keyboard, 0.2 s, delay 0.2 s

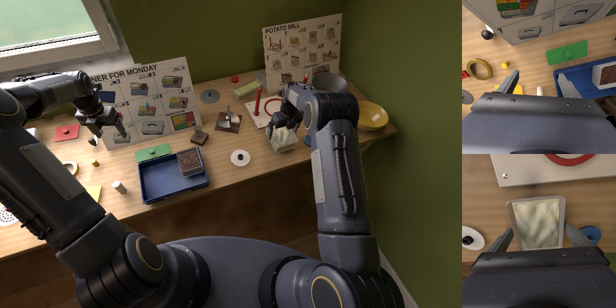R 219 745 587, 0 100 0, 94 0 33, 110. L -432 636 494, 1 100 0, 100 -1 -1, 82. Base. Head 5 57. Camera 798, 0 84 54, 100 0 0

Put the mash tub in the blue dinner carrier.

R> a1 x40
